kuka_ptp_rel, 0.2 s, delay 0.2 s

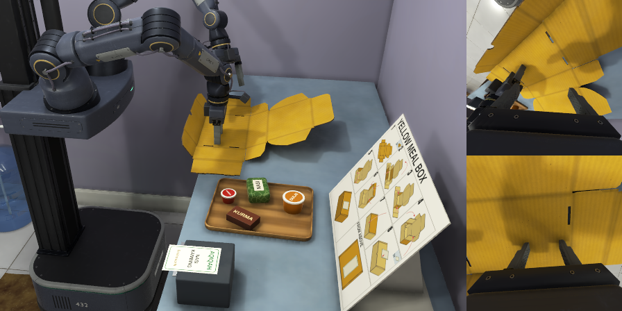R joints 2 70 28 88 -66 52 -119, 491 -31 815, 1 0 -100, 4 -100 0, 60. L joints 17 41 22 108 -26 19 -22, 509 117 935, 28 -41 -87, 66 74 -14, 100. Torso joints 576. Base. Camera 684 -1390 1593, -9 84 -53, 99 11 2

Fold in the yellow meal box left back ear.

R: GRIP(60.2)
L: PTP_REL {A1 -0.25, A2 4.89, A3 -1.88, A4 -12.06, A5 3.99, A6 8.65, A7 4.30}
